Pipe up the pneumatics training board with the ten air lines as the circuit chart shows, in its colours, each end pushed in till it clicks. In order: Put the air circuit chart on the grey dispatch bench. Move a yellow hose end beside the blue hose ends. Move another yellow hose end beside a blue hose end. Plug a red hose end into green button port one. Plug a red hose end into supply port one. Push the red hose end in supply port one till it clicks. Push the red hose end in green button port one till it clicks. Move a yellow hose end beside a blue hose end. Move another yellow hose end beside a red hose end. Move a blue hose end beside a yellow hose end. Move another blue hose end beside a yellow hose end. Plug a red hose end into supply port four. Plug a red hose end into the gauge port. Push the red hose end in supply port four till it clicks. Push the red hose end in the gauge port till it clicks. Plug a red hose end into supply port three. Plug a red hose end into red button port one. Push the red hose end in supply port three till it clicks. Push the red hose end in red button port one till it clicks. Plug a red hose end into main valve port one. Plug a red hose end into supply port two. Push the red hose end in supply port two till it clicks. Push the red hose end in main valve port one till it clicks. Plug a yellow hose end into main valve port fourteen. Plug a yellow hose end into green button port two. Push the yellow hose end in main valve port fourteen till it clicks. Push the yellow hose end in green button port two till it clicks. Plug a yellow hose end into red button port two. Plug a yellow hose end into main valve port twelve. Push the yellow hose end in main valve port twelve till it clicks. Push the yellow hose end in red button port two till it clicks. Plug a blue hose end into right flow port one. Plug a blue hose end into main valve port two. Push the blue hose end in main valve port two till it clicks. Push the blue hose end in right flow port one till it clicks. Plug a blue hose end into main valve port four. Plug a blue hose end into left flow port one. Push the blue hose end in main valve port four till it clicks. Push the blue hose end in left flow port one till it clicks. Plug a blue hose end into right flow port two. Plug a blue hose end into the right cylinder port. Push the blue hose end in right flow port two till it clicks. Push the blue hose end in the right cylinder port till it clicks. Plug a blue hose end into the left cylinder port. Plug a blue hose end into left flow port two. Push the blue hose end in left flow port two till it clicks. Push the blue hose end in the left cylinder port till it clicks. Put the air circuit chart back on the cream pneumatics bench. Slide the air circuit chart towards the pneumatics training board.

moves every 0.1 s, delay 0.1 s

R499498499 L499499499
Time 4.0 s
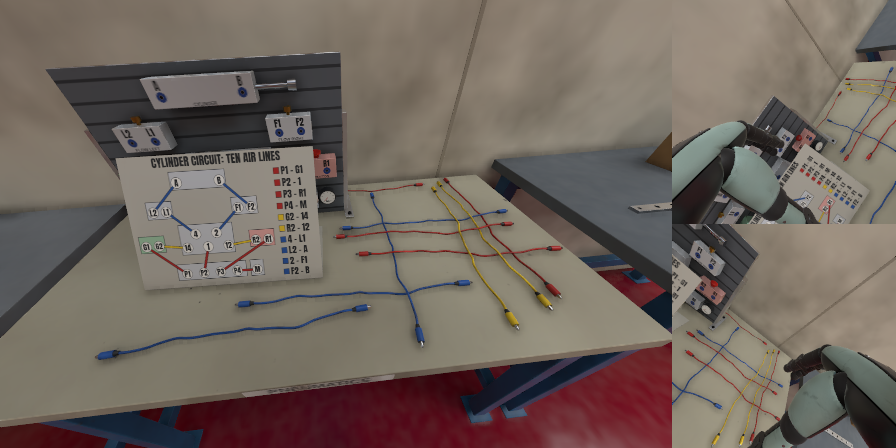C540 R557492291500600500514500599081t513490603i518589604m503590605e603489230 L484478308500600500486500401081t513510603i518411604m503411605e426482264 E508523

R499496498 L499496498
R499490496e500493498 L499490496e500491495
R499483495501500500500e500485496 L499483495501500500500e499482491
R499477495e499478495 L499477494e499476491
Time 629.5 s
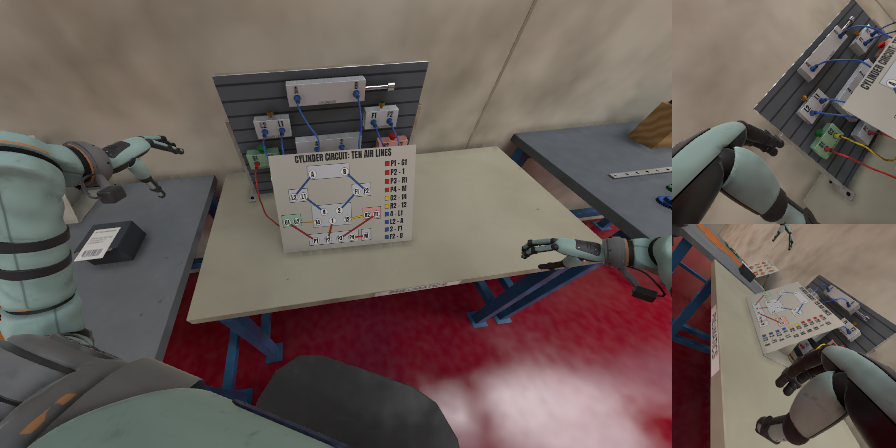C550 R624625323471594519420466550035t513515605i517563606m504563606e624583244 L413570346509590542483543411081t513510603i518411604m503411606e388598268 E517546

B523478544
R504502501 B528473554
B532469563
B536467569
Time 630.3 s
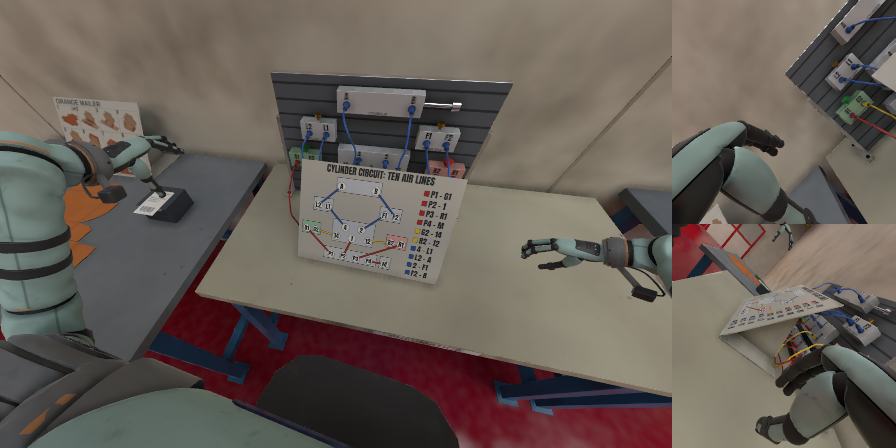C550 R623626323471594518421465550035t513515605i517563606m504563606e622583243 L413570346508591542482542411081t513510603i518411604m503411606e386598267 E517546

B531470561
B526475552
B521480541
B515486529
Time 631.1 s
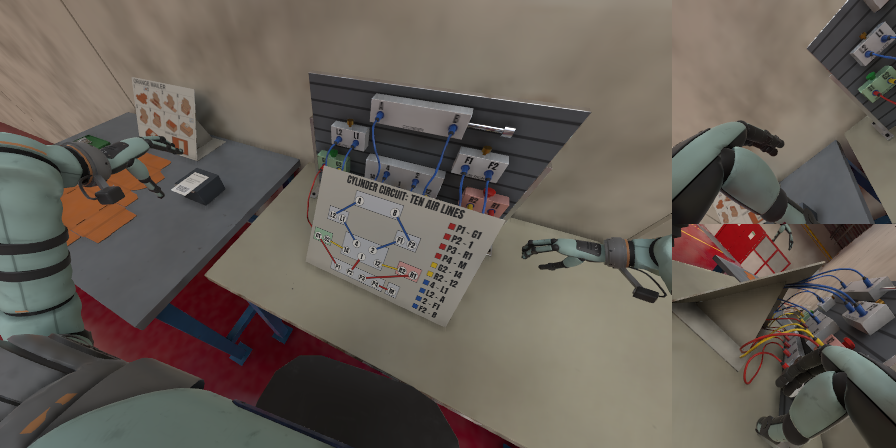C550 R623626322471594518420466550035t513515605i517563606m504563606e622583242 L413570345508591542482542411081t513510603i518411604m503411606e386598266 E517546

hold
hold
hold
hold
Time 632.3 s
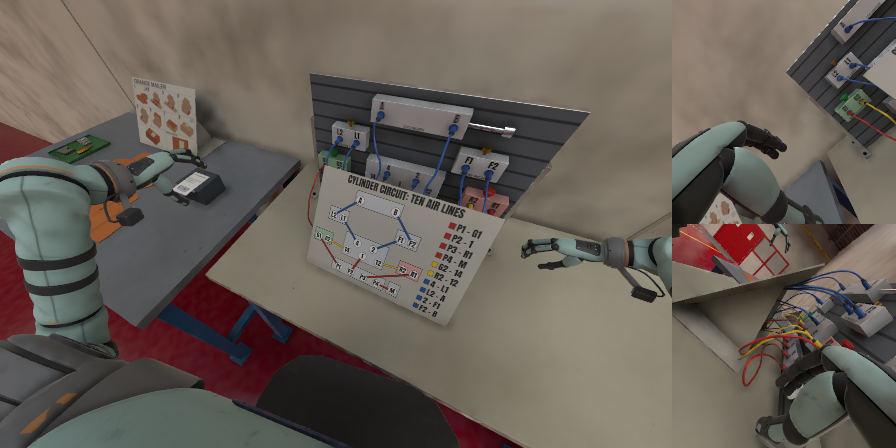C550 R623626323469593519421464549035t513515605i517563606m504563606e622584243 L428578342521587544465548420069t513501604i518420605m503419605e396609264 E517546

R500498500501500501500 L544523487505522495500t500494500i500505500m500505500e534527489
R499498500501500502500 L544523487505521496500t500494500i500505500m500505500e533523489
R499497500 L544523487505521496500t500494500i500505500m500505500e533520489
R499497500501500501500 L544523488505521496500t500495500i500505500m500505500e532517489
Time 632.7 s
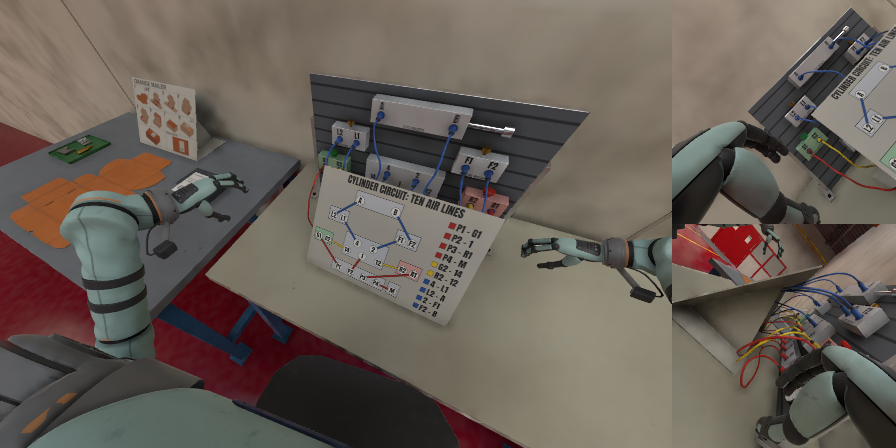C550 R623626324468592520422462549035t513515605i517563606m504563606e621584244 L448588336540582541445557439058t513495604i518426605m504425605e411620258 E517546

L543524488505520496500t500495500i500505500m500505500e531514490
R499498499501499501500 L542524488504519496500t500495500i500505500m500505500e530512490
R499498500 L541524488503515497500t500495500i500505500m500505500e523508488
R499498500501500501500 L539523488502510498500t500495500i500505500m500505500e509503484
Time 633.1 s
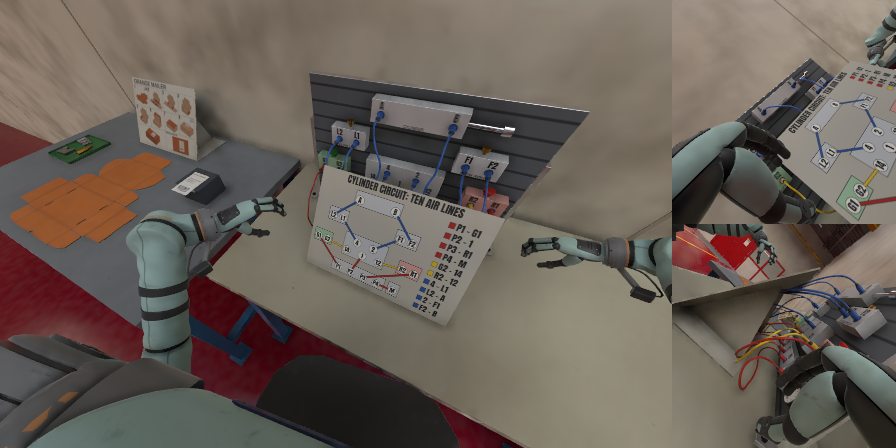C550 R623625324466592521422460548035t513515605i517563606m504563606e620584245 L468599331554577534435564459046t513490604i518432605m504431605e424625253 E517546

R499498499501500502500e496504504 L536523488t500496500i500505500m500505500e499500482
R498497499e495505505 L534524488t500496500i500505500m500505500e496499482
R498498500500500501500 L534524488t500496500i500505500m500505500e496499485
R499498500501500501500 L534524488t500496500i500505500m500505500e501500487
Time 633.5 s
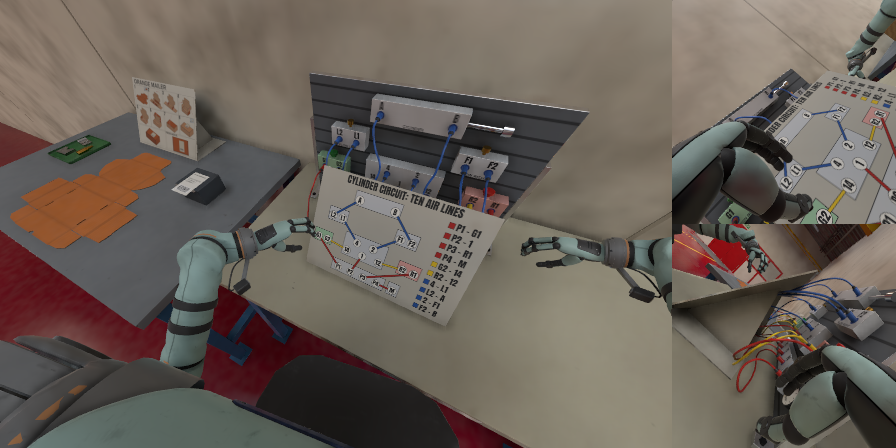C550 R623625324464591522423458548035t513515605i517563606m504563606e619586246 L484609327556576532433565463035t513485604i518438605m504437605e424625245 E517546

R499498500501500501500 L534525488t500496500i500505500m500505500e502500489
R499498500501500501500 L535524488500501500500t500496500i500505500m500505500e501499493
R498498500501500501500 L534524488t500496500i500505500m500505500e503500496
R498497500501500501500 L534524488t500496500i500505500m500505500e501500499
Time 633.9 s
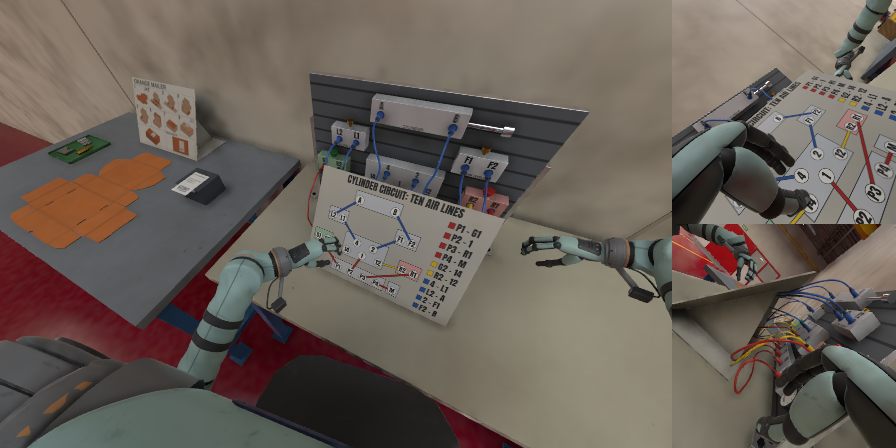C550 R622625325463590523423456547035t513515605i517563606m504563606e619586246 L498619322556576532433565463026t513481604i518443605m504442605e424625242 E517546

R498498500501500501500e496502505 L533524488t500496500i500506500m500505500e503501501
R498498500501500501500e495503506 L533524489t500496500i500506500m500505500e504501504
R498498500500500501500e497502505 L530521491t500496500i500506500m500505500e503502508
R498498500500500501500 L526517493t500496500i500506500m500505500e503502511
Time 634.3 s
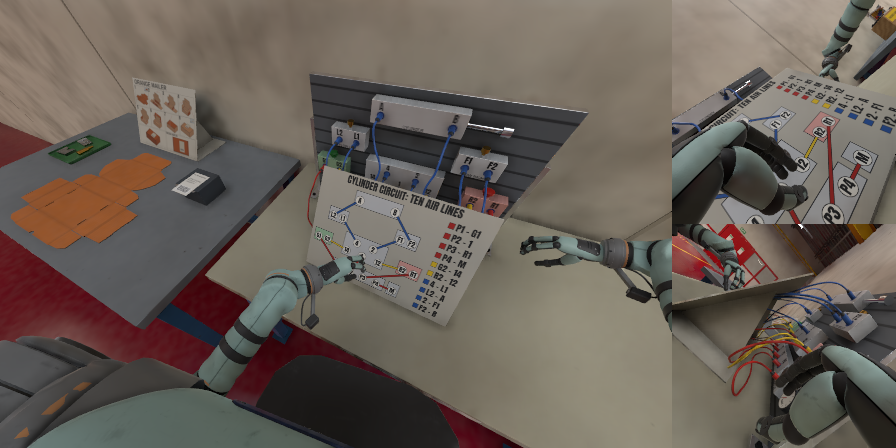C550 R622625325461589524424454546035t513515605i517563606m504563606e617587248 L515631317556576532433565463014t513476605i518450606m504449605e427626242 E517546

R499497500501500501500 L520511498t500495500i500506500m500505500e503502513
R499497500501499501500 L514506501t500495500i500506500m500505500e505501511
R498498500501499501500 L510502504t500495500m500505500e506501510
R498498500501500502500 L508499506t500495500m500505500e505501511
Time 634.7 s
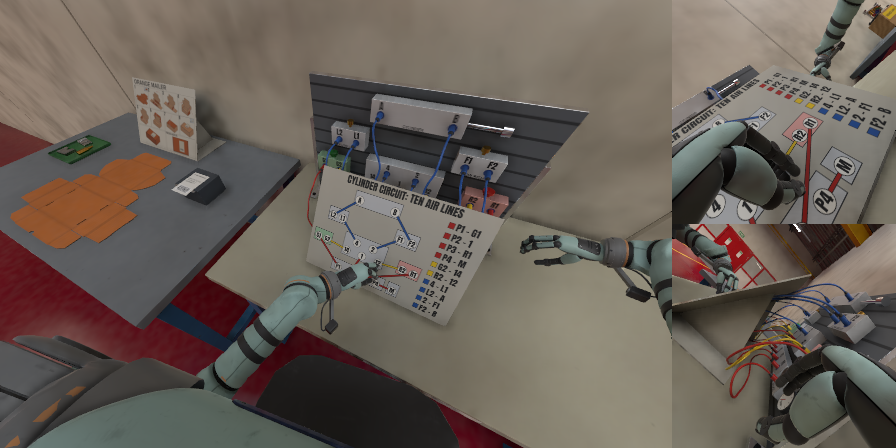C550 R622625325459588525425452545035t513515605i517563606m504563606e617587249 L522635318556576532433565463003t513471605i518457606m504455605e429626247 E517546

R498497500 L507499506t500495500e504501513
R498497500501500501500 L506499506t499495500e503501513
L505498507t500497500i500501500e503500512
R499498500501500501500e496502505 L503498509t500495498i499504498m500502499
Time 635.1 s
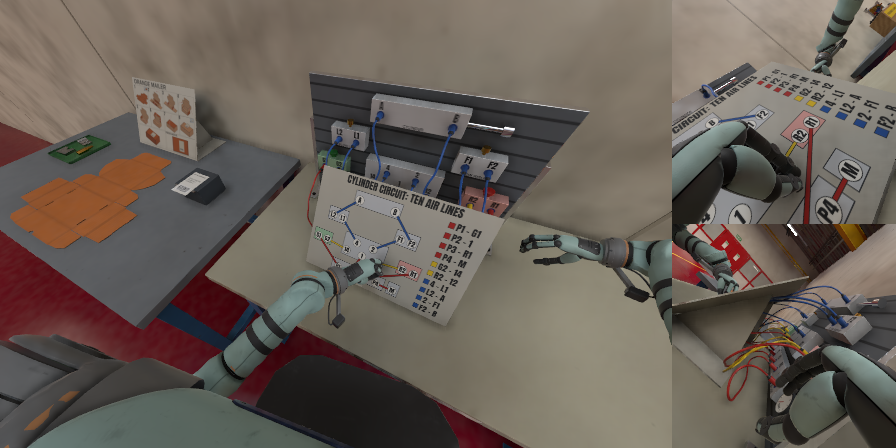C550 R622624326457586526426450545035t513515605i517563606m504563606e617587249 L526634321556576531433564463000t513467605i518457606m504459604e431627252 E517546

Re495502506 L502499511t501491496i499507497m500502499
R498498501501500501500 L501500511t500496498i500503499m500499500
R498497501501500501500 L500499511t501495499m500499501
R498498500501500501500 L500499511t501495499
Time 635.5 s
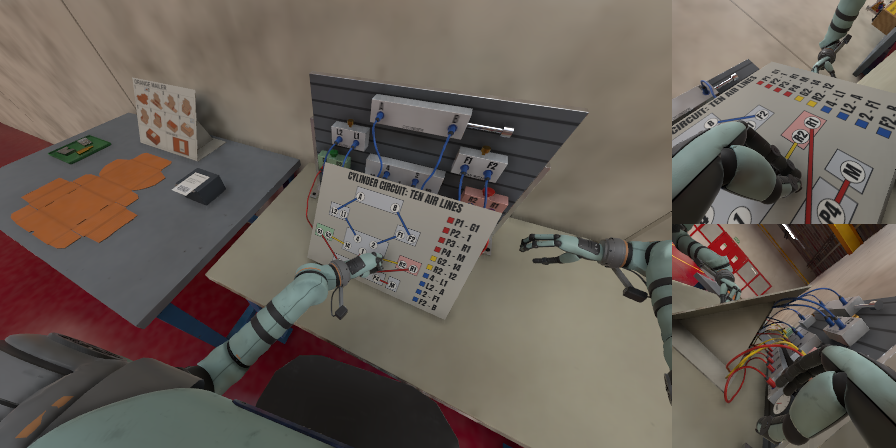C550 R622624326456585527427448544035t513515605i517563606m504563606e615588251 L527634325556576531433565463000t512467604i518460605m504461603e432626256 E517546

R498498500501500501500 L501499512
L501499511
R499498500500499501500 L500500511
R498498500501499502500 L500500511t500496498i500501499
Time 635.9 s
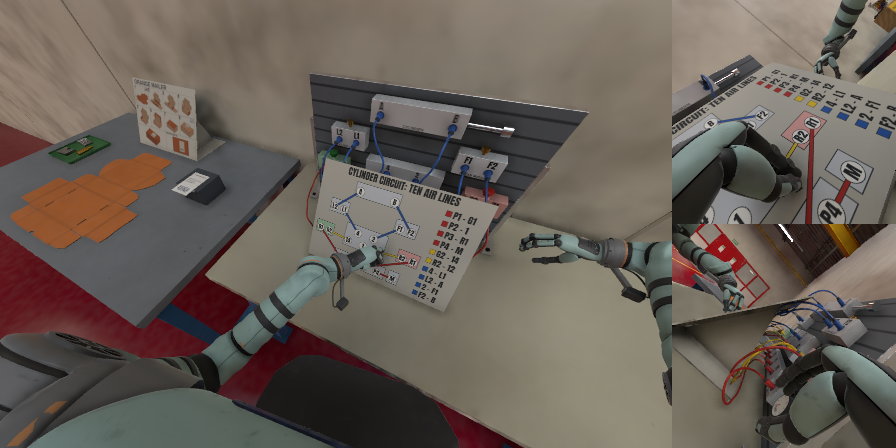C550 R621624327454584528427446543035t513515605i517563606m504563606e615587252 L527634331556576531433565463000t512467605i518459605m504461603e432626262 E517546

R498497501 L500500511
R499498501500500501500 L500500510
L500500508
L500500505
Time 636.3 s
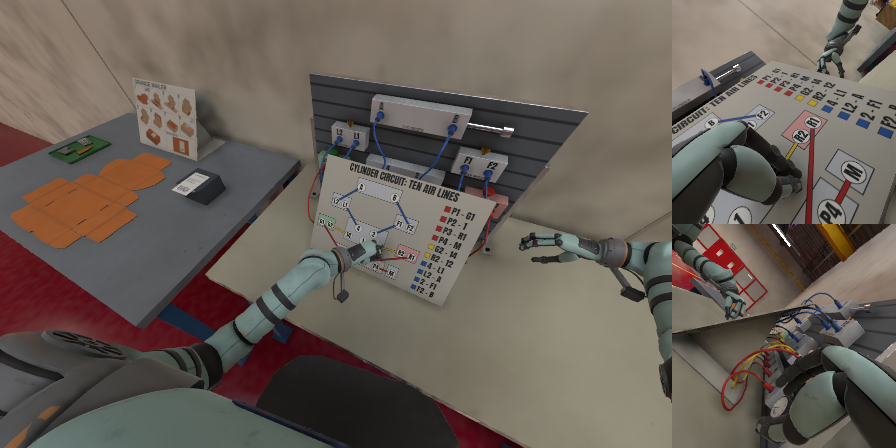C550 R621624327452583528429444542035t513515605i517563606m504563606e615586254 L528634334556576531433565463000t512468604i518461605m504462603e432625266 E517546

hold
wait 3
R498498501
R497498501
hold
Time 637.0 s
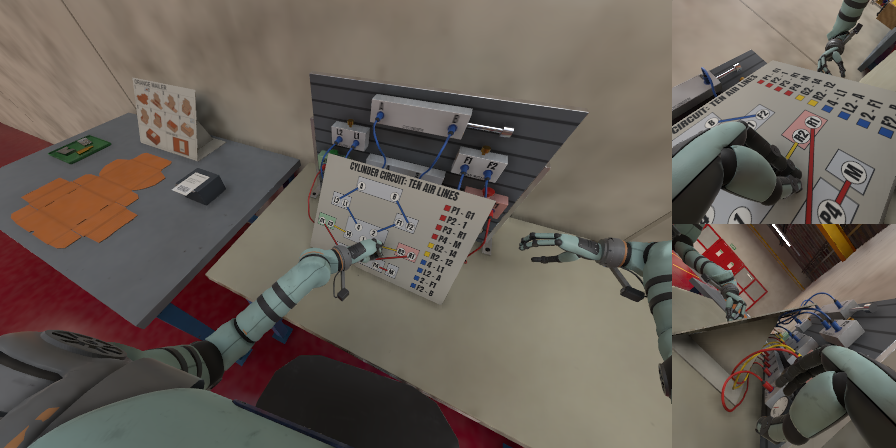C550 R621623327452583528429444542035t513515605i517563606m504563606e615586254 L528634335556576531433565463000t512468604i518461605m504462603e432625267 E517546

R498498500 Li500499500
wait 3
L499500500t500496499
L499500499
L498500498
L498500497
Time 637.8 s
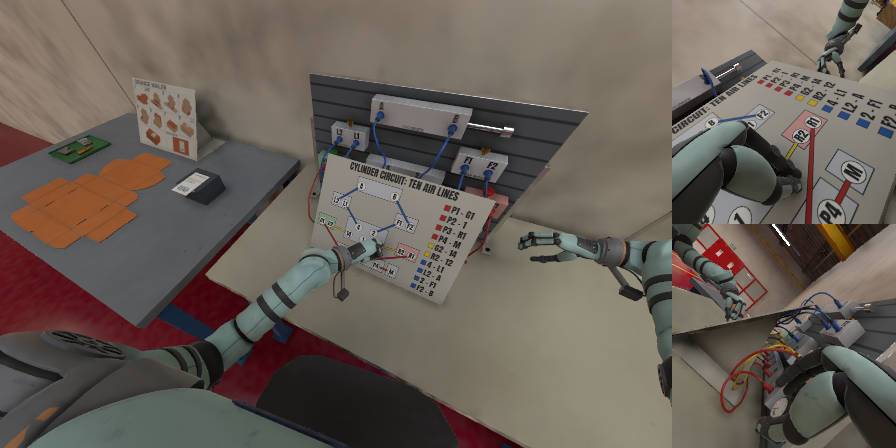C550 R621623327452583528429444543035t513515605i517563606m504563606e615587254 L528634335556576532433565463000t512468604i518460605m504461603e432625266 E517546

L498500497
L498499496
L497499496
L497499496
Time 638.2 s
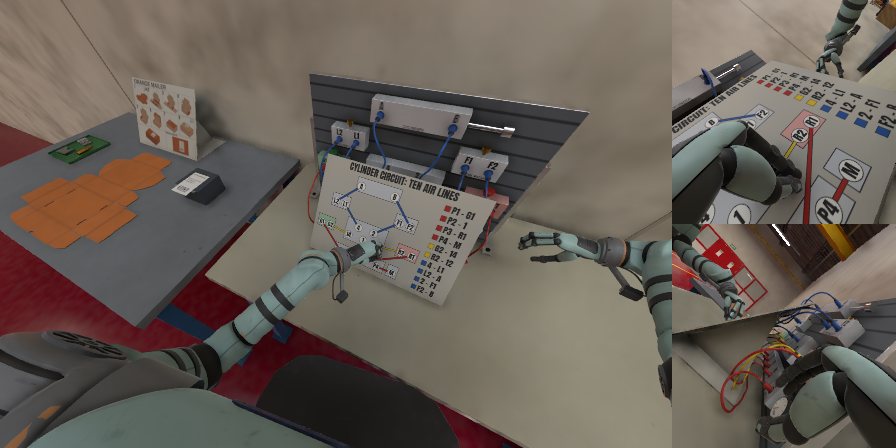C550 R621623327452583528429444543035t513515605i517563606m504563606e615587253 L527635333556576531433564463000t512468604i518460605m504460604e431625264 E517546

L498498496
L498498497
L497499497
L497499496
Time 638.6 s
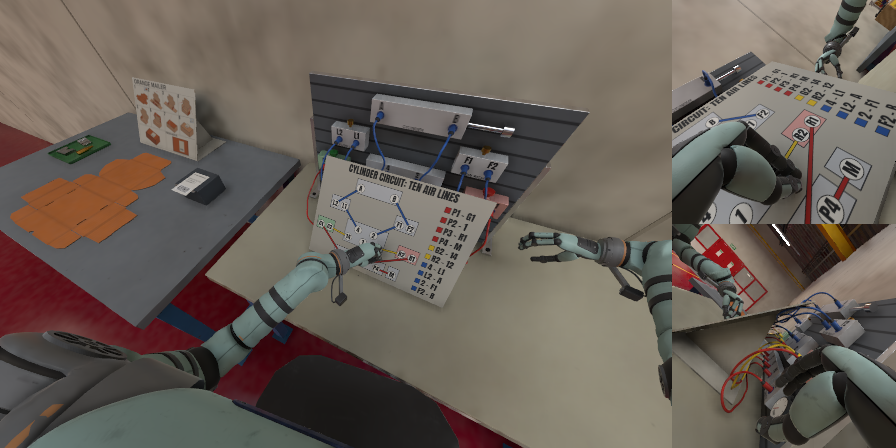C550 R621623327452583528429444543035t513515605i517563606m504563606e615587253 L526635332556576531433565463000t512468604i518460605m504460604e431625263 E517546

L497499496
L497499496
L498499497i500498500
L498499497
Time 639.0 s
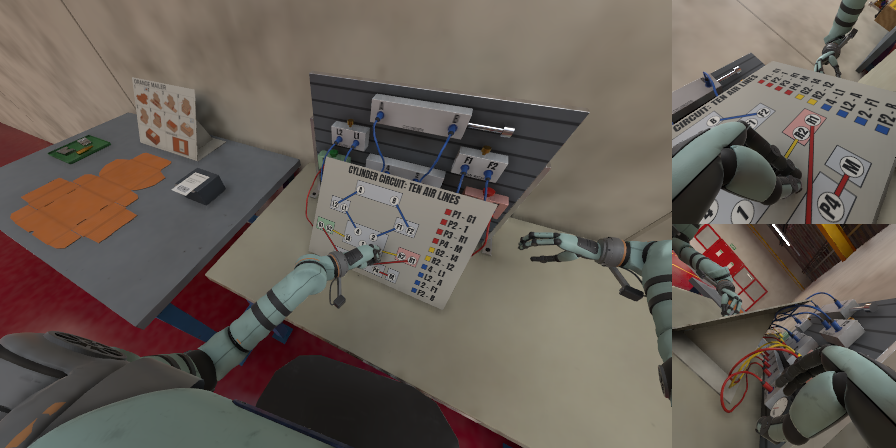C550 R621623327452583528429444542035t513515605i517563606m504563606e615587253 L525635330556576531433564463000t512468604i518460605m504460604e430625262 E517546

L497499496
L497499496i501499500
L498499496
L498499496
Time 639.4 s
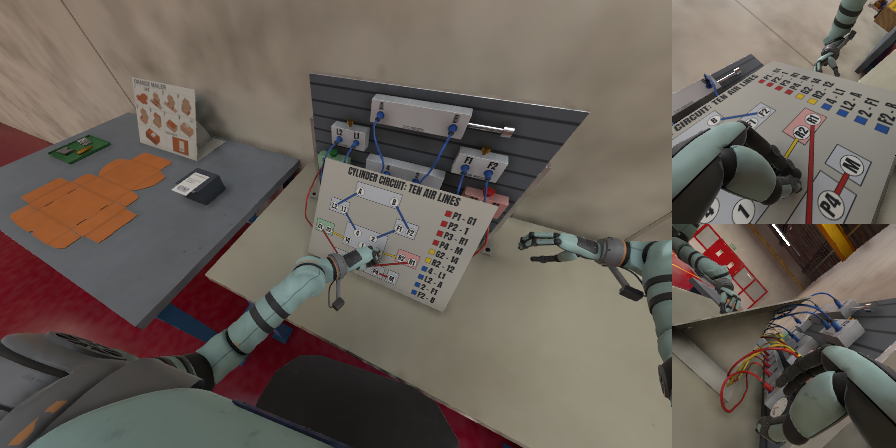C550 R621623327452583528429444542035t513515605i517563606m504563606e615587253 L525635329556576531433565463000t512467604i518460605m504460605e429625260 E517546

L497499497499500500500
L497498497
L497498496
hold
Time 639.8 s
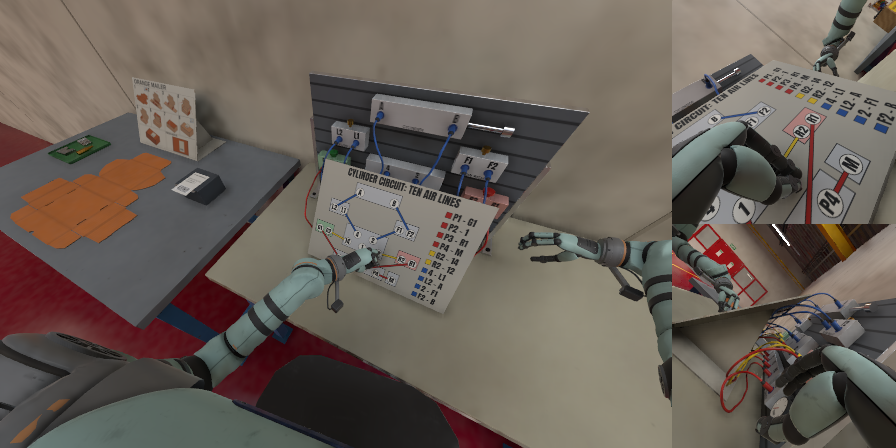C550 R621623327452583528429444543035t513515605i517563606m504563606e615587253 L524635328556577531433564462000t512467604i519460605m504460605e429625260 E517546

L498499497
L498499497
hold
hold
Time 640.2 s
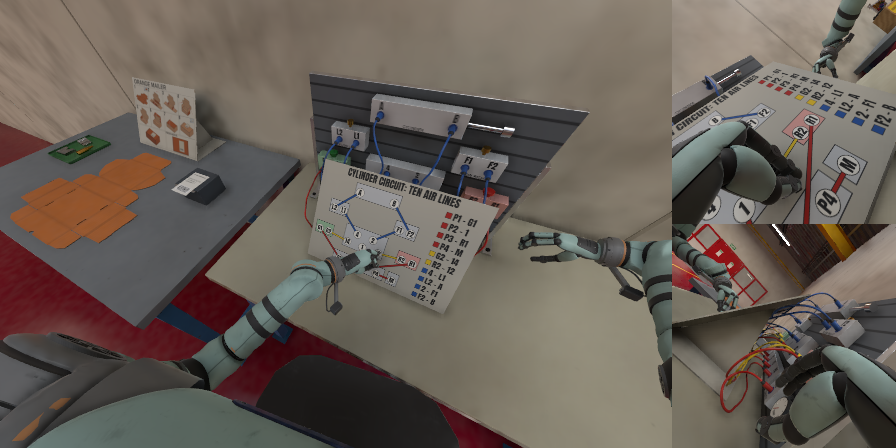C550 R621623327452583528429444543035t513515605i517563606m504563606e615587253 L524635327556577531433564462000t512467604i519460605m504460605e428626258 E517546

hold
hold
hold
L497499500
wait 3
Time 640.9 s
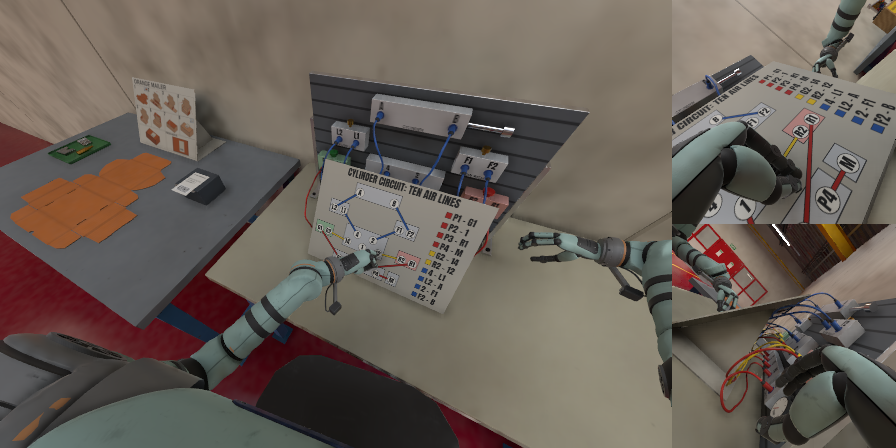C550 R621623327452583528429444543035t513515605i517563606m504563606e615587253 L523635327556577531433564462000t512467604i519460605m504460605e428625259 E517546

R499496496500501500500t500495500i500505500m500505500e499507495 L497497497t500501500i500494502m500496502
R499494493500503500500t500490500i500510500m500510500e501512486 L495495494t499519502i502478504m499477504
R499491489500505499500t500485500i500515500m500515500 L492493490t500538500i502459501m499463503
R498488484500506499500t500482500i500517500m500517500 L488490487t500541498i501457498m500458499
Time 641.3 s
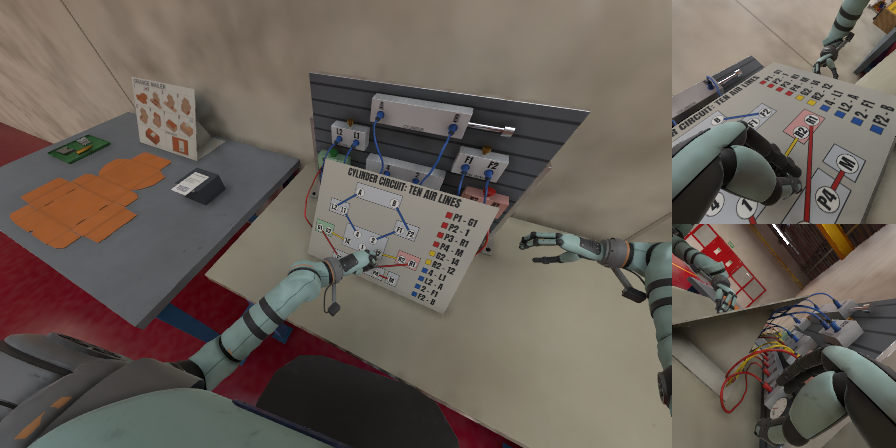C550 R621622325453583529430445545048t513509605i517570606m504570606e615591246 L522634325556577531433564462015t511476606i519449608m503447608e426625256 E517546

R498486481500507500500t500483498i500516498m500517499 L483487487t501529496i498468495e490499485
R498485480499508500500 L479485491t501514497m501484497e486497489
R498485479499508499500 L474482498m500494498e478493499
R498485479499508499500m500502500 L468480505
